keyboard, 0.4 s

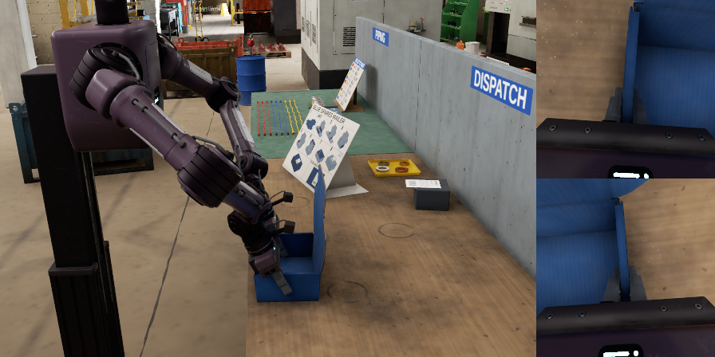R 19 720 1207, 45 89 -2, -1 -1 -100, 9. L 19 738 1436, 43 90 0, -2 1 -100, 9. Base. Camera 759, -1 34 94, 100 4 0

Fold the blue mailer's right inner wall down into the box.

R> f15 x1 L> d1 x1
